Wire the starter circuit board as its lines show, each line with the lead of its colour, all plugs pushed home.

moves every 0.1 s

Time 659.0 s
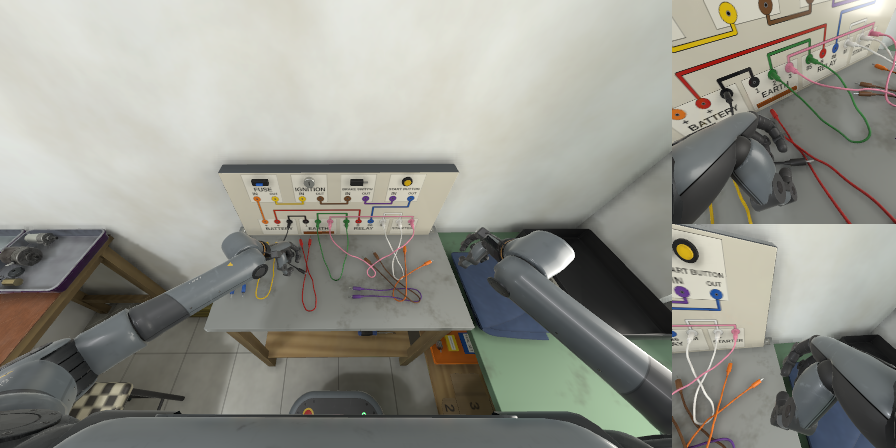C549 R588631337465593512556510582011t518527607i526565609m506544575r487540567e620586224 L465664348536590478480484403012t517473608i526435609m506456575r487460567e395598260 E500549

L501504502501500500500t500499500i500501500m500500499
L502509503t501496498i500504498m500500498r500500498
L503516504501499499500t500497500i500503500m500501500r500500499
L503521505t500498499i500503499m500500499
L502518503t500501501i500501501m500500501r500500501
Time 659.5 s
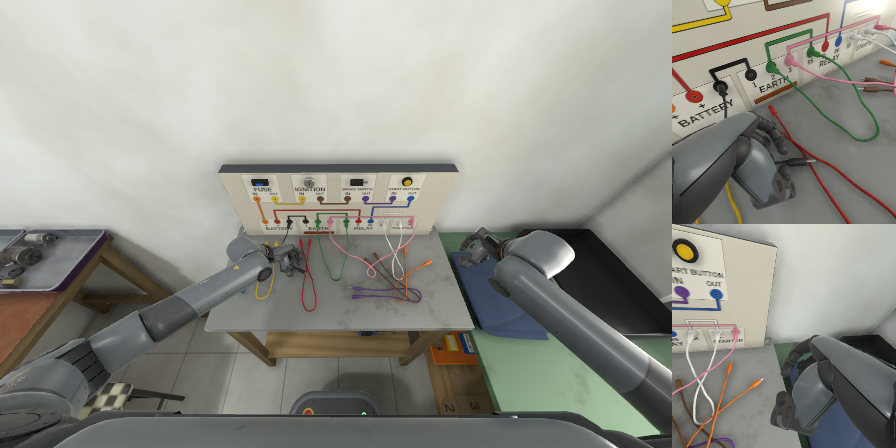C549 R588631337465593512556510582011t518527607i526565609m506544575r487540567e620586224 L466671350537590479481486403005t518469607i525439608m506456575r487460566e399601261 E500549

L501510502t500501500i500501500
L500505501t500497499i499504499m500500499r500500499
L500504500t500499500i500501500m500501500r500500501
L499504499i500498501m500500501r500500501
Lm500500501
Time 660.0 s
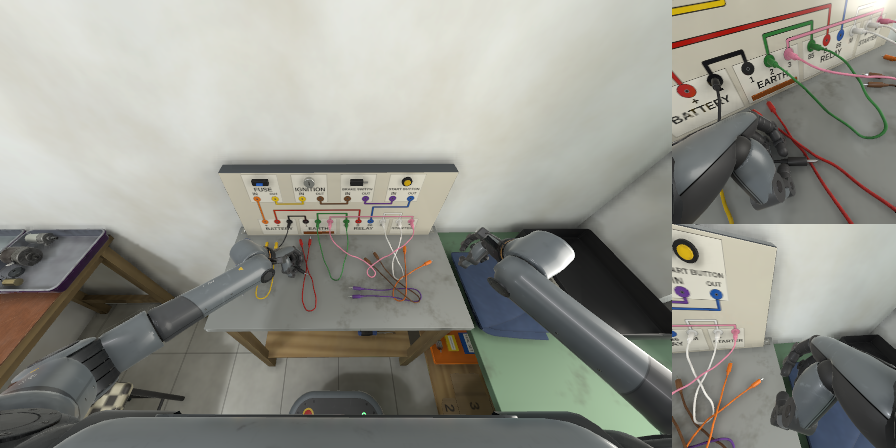C549 R588631337465593512556510582011t518527607i526565609m506544575r487540567e620586224 L466674351537591480481487403003t518468607i525442607m506457575r487460566e400602262 E500549

Li500496502
Lt499501501i500496502
Lt499498501i500500502
L499503499t500496501i500503502
Li500503501
Lt500496500i500505500
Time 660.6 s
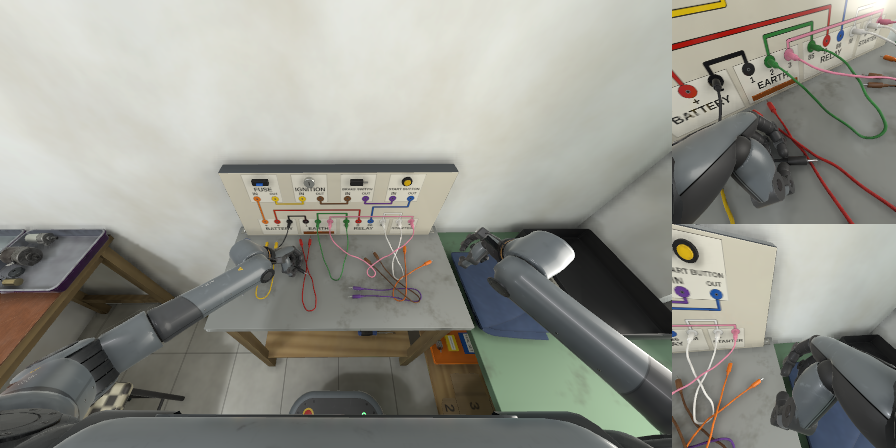C549 R588631337465593512556510582011t518527607i526565609m506544575r487540567e620586224 L466673351537591480481487403000t518465607i525443609m506456575r487460567e400602262 E500549

L500503498t499497500i499505500
Lt499500500i500501500
Lt500496498i499505497m500500498r500500498
Lt501492497i500507496m500500497r500500497
Lt501491496i499508495m500500497
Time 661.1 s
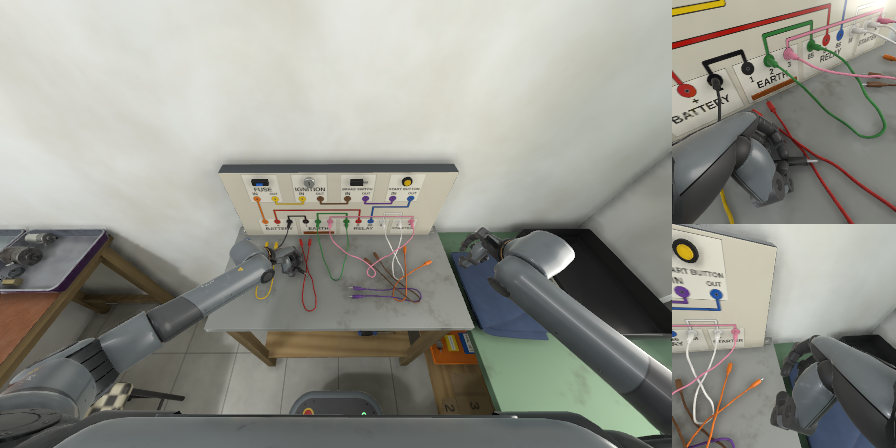C549 R588631337465593512556510582011t518527607i526565609m506544575r487540567e620586224 L466674350537591480481486403000t518464606i525446608m506456573r487460565e400602262 E500549

Lm500500497r500500497
Lt501492497m500500497r500500497
Lm500500497r500500497
Lm500500497r500500497
hold
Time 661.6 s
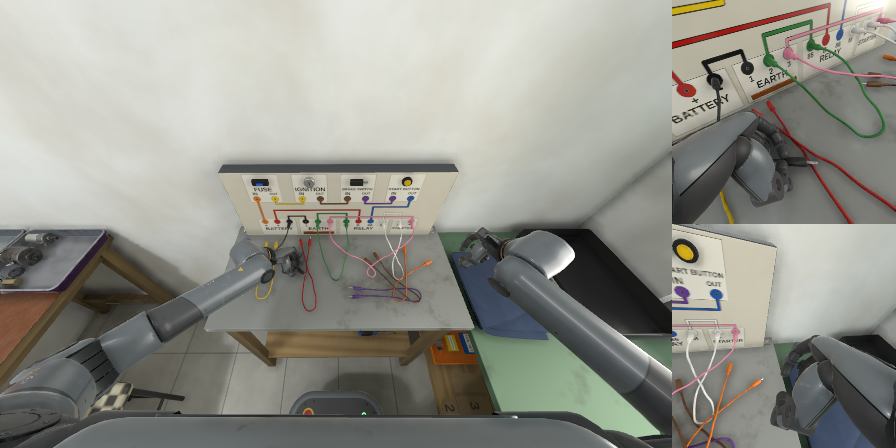C549 R588631337465593512556510582011t518527607i526565609m506544575r487540567e620586224 L466674350537591480481486403000t517463606i524447608m506456568r487459561e400602262 E500549

L499503500m500500497r500500497
hold
Lm500500497r500499498
hold
L499502500
L499498500m500499498r500499499
L499493500
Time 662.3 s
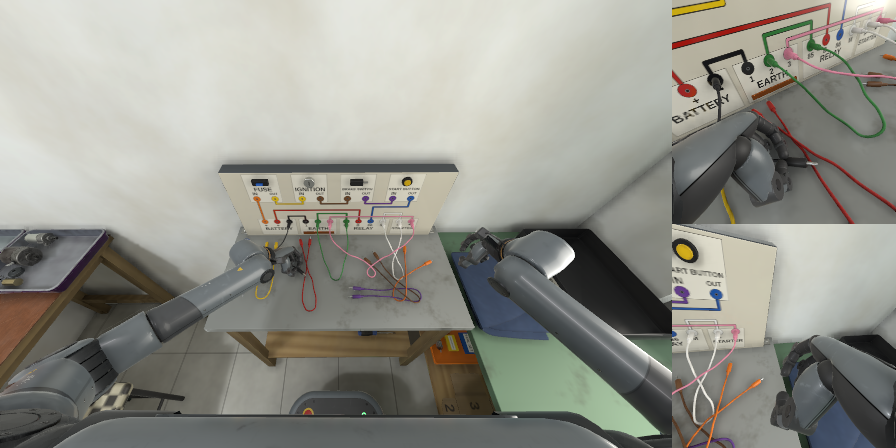C549 R588631337465593512556510582011t518527607i526565609m506544575r487540567e620586224 L466673350537591480481486403000t516462606i524447608m506455564r487458557e400602261 E500549

L500485500500499500500t502494498i500506497r500499499e494493501
L500479500499497500500t502497499i500504498r500499499
L501473502497491500500t502498500i500503499m500500501
L502470504495484501500r500500501
L503474505493477501500m500500502
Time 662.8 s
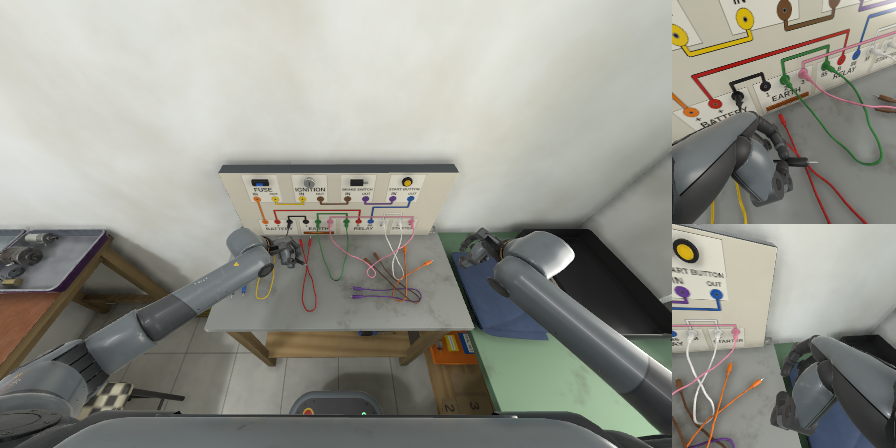C549 R588631337465593512556510582011t518527607i526565609m506544575r487540567e620586224 L467660351540590482500481402000t517463607i524447608m506455564r486457557e398600260 E500549

L503480506492471500500m500500502r500501502
L503485507492469499500t501496498i500504498m500501502r500501502
L504488507491469499500t501495498
L504490506491469498500i499505498
L504490506492469497500t501496498i500503498m500500501r500500501
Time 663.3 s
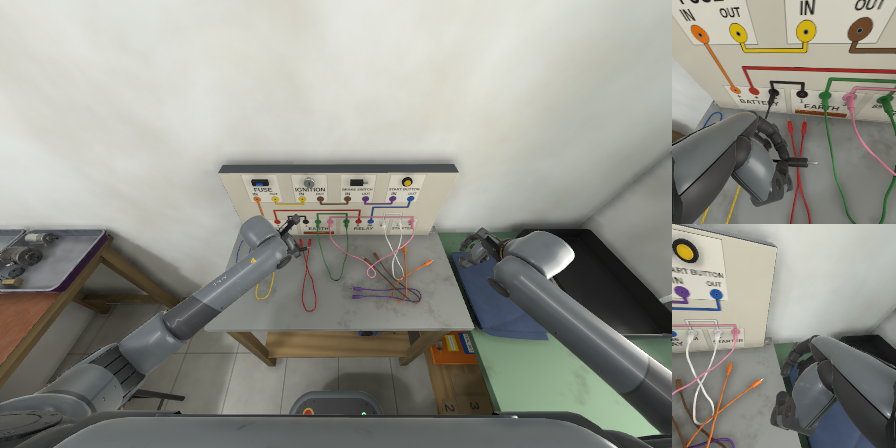C549 R588631337465593512556510582011t518527607i526565609m506544575r487540567e620586224 L469652355550586495553465423000t516463607i524447609m506456566r487458559e407608261 E500549

L504492507493469496500m500500502e521510509
L505493507493469495500i500504498r500501502
L505495507493469495500m500500502
L505497507494469494500
L505497507495469493500
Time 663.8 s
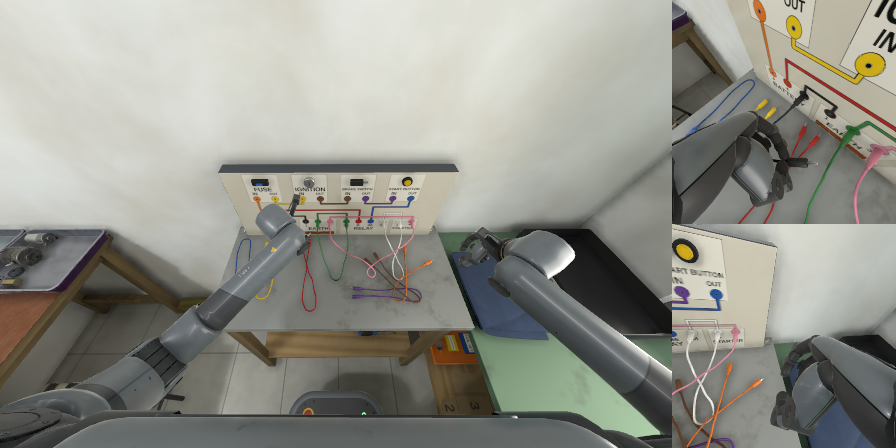C549 R588631337465593512556510582011t518527607i526565609m506544575r487540567e620586224 L471648360556581518581450470000t516463607i524447609m506456569r487459561e421613265 E500549

L505497507496469493500
L505498507496470493500e524504506
L505499507497469492500e523503506
L505502510498469492500
L506508513499470493500
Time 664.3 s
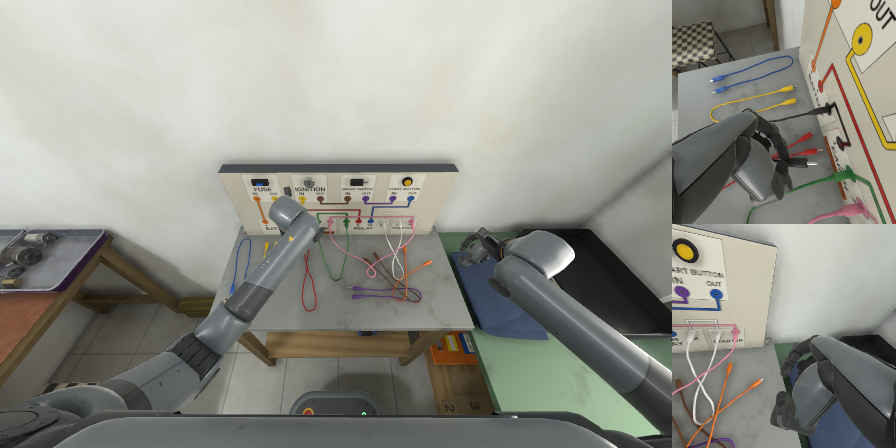C549 R588631337465593512556510582011t518527607i526565609m506544575r487540567e620586224 L474648366549574545575438521000t516463607i524447609m506456569r487459561e435616268 E500549

L505517515500475494500
L505523517501482495500
L503520516501490497500
L502515512
L500508506500499500500
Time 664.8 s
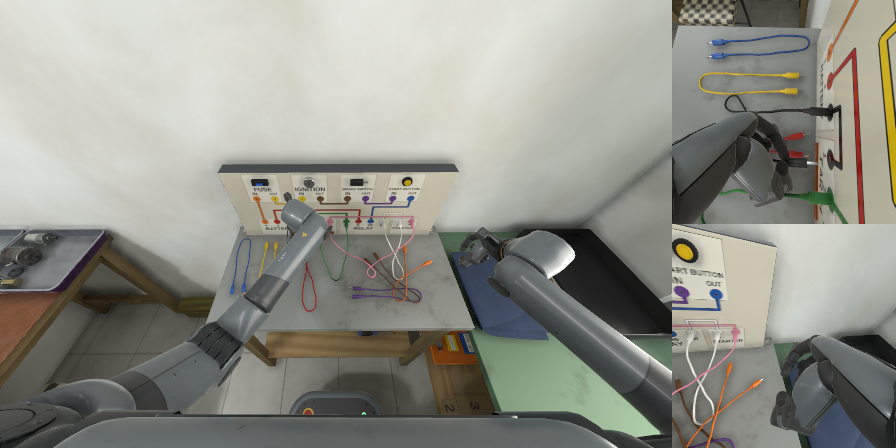C549 R588631337465593512556510582011t518527607i526565609m506544575r487540567e620586224 L476658374541571556564433537000t516463607i524447609m506456569r487459561e444615272 E500549

L500502501
hold
Lm500500499r500499499
L500500501m500500498r500499498
L500500504498498498500
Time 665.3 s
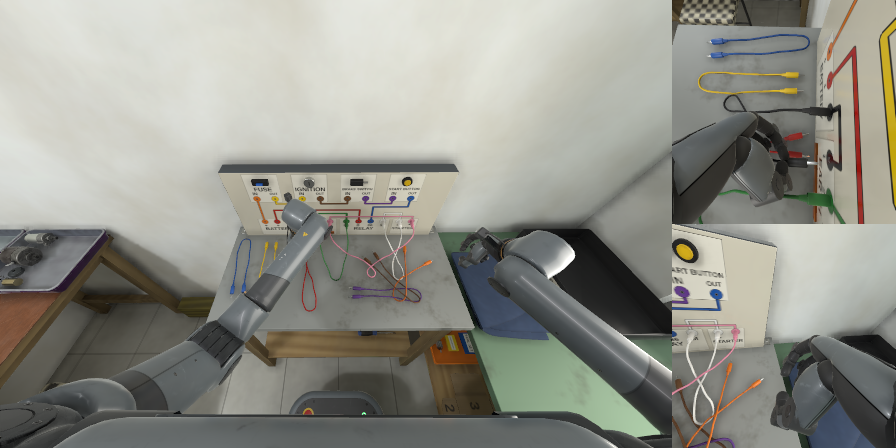C549 R588631337465593512556510582011t518527607i526565609m506544575r487540567e620586224 L476658375541572556564433538000t516463607i524447609m506456567r487458560e445614273 E500549

L500499507495496496500m500500498
L500498506495497497500
L500499504497498498500
L499499504
L499498504
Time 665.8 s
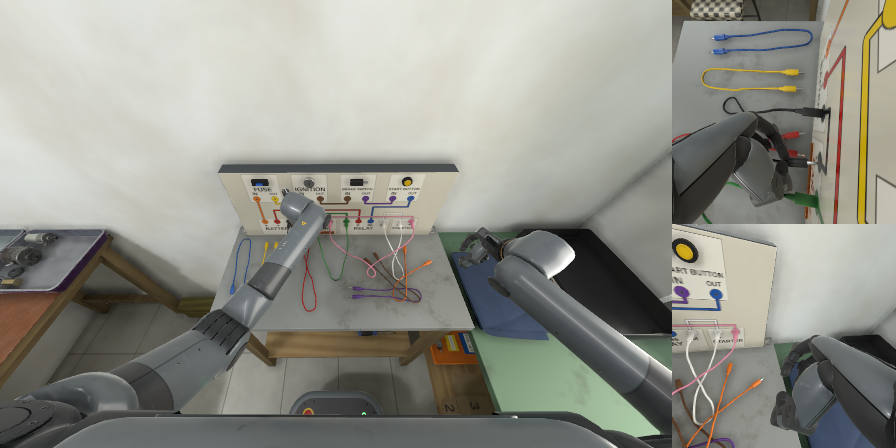C549 R588631337465593512556510582011t518527607i526565609m506544575r487540567e620586224 L476658378542573554559433545000t516463607i524447609m506456566r487458559e447612277 E500549

L499498502
L498497501
L497496501500499500500
L497494501501499500500
L497493501503499500500t502495498m500499499r500500499
